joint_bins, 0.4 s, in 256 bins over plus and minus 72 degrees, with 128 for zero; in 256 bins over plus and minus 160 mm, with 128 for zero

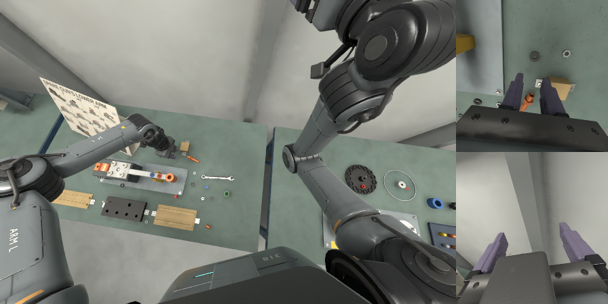R joints 44 5 -5 135 7 -98 -1, 538 -240 668, 99 0 -14, 0 -100 0, 94. L joints 81 31 -116 80 -57 1 26, 505 216 62, -3 -6 -100, 91 -40 -1, 31. Torso joints 577. Base. Camera 210 -11 822, 30 -7 -95, -21 -98 0

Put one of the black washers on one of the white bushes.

128 128 128 128 128 128 128 255 125 127 127 124 130 124 129 85 128 128 128 128
